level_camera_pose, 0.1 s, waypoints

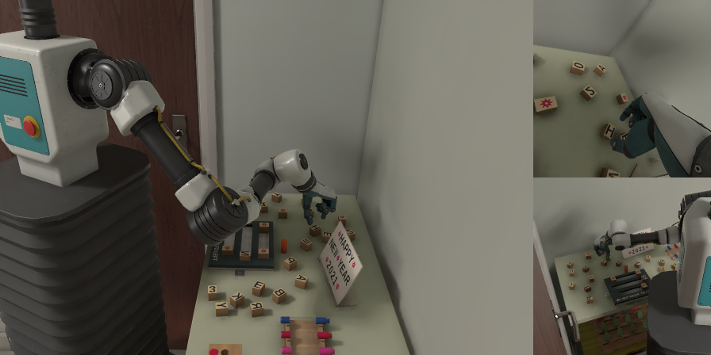R 162 704 1109, 5 100 -6, 81 0 58, 20, tips 15 22 125, 15 72 125, 6 44 74, -10 40 66, -21 39 59. Base. Camera 1583, 1 46 89, 100 -2 0
R540676527505600494581500558020t500500500i500500500m500500500r500500500l500500500 B500500500

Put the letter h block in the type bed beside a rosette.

R540683528505600494581500558020i500499500m500501498r500500499l501500499 B500500501
